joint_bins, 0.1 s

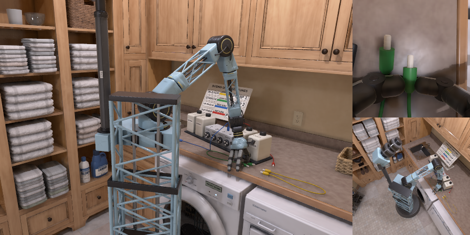R joints 47 49 -4 118 -56 21 -140, 346 -487 965, -25 -24 -94, -81 58 7, 10, tips 0 -20 156, 30 110 168, 0 14 159, -30 108 170. Torso joints 729. Base. Camera -1172 -322 1669, 95 16 -27, 18 -98 2

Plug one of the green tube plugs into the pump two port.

128 128 128 128 128 128 128 0 128 128 128 128 126 129 128 128 128 128 126 129 128 128 128 128
